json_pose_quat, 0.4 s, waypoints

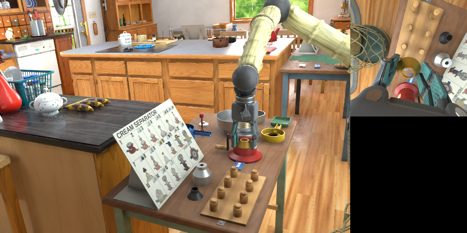R 516 189 183, 1 0 -100, 100 4 1, 54. Base. Camera 206 1205 668, 47 -82 -34, -88 -48 -7
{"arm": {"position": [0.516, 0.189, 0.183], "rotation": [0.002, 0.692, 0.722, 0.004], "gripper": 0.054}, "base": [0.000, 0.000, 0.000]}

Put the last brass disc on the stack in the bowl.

{"arm": {"position": [0.557, 0.053, 0.238], "rotation": [0.004, 0.692, 0.721, 0.001], "gripper": 0.051}}
